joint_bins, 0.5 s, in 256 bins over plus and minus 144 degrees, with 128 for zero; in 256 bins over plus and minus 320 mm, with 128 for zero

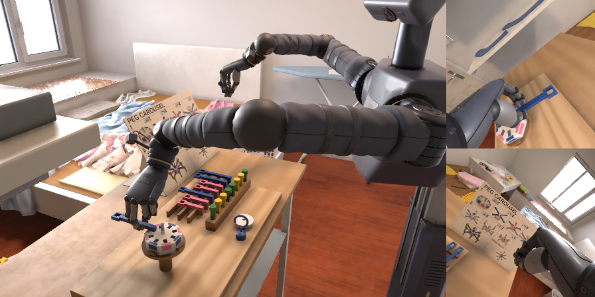R joints 117 67 -104 118 65 -73 63, 546 -306 1147, 14 -2 -99, 98 -17 14, 0, tips 14 39 124, 21 48 125, 4 50 125, -12 51 122, -28 53 109. L joints 101 26 -119 73 73 -89 124, 650 278 983, 3 3 -100, -25 -97 -4, 7, tips 15 -36 124, 23 -58 125, 7 -58 125, -10 -43 56, -22 -42 51. Torso joints 728. Base. Camera 328 914 1486, 17 -89 -41, -98 -19 0

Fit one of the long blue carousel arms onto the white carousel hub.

128 128 128 128 128 128 128 0 128 128 128 128 128 128 128 128 128 128 128 128 128 128 128 128 128 128 128 128 128 128 0 128 131 129 129 127 128 128 127 128 128 128 128 128 128 128 128 128 128 128
